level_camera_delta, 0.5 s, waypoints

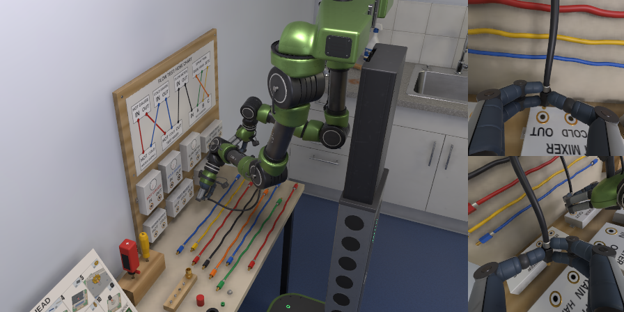R -23 1078 1680, -56 79 -26, -55 -59 -60, 7, tips 0 -10 125, 12 13 132, -12 15 132. L -133 1186 1524, -20 97 10, -43 0 -90, 7, tips 0 11 126, 12 -12 132, -12 -14 132. Base. Camera 2106, 0 54 84, 100 1 0

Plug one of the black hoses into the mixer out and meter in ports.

R500500500500500500493t500510495i500488492m500486492 L470498514499499499493t500490494i500512492m500514493
